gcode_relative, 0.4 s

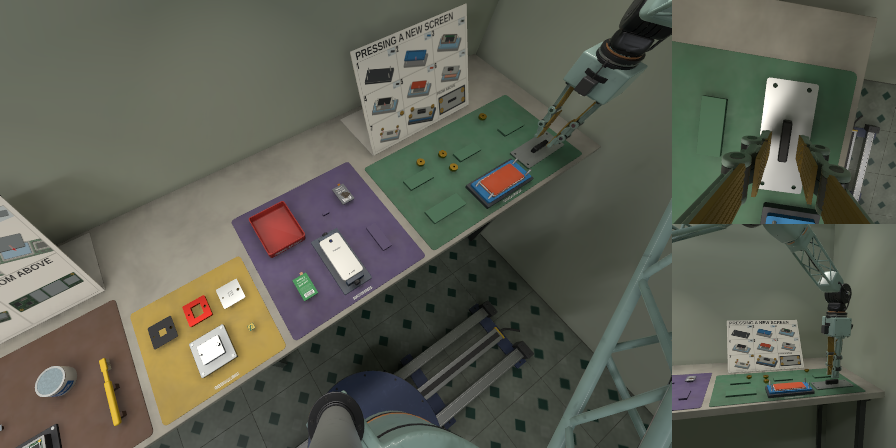R 938 382 66, -2 0 -100, -7 -100 0, 34. Base. Camera 20 261 741, 28 36 -89, 79 -61 0

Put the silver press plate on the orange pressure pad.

G91 G1 X0.6 Y-0.4 Z-8.2
